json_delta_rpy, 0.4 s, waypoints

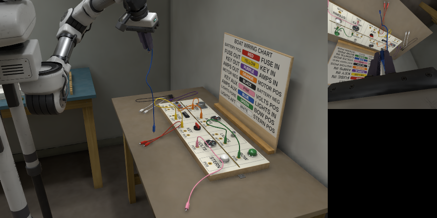R 603 62 466, 30 29 -91, -71 71 0, 11. Base. Camera 351 -925 700, 27 86 -43, 95 -30 -1

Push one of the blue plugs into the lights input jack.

{"arm": {"position": {"x": 0.0, "y": 0.0, "z": 0.1}, "grip": 0.00}, "base": {"forward": 0.0, "left": -0.1, "turn_left": 0.0}}
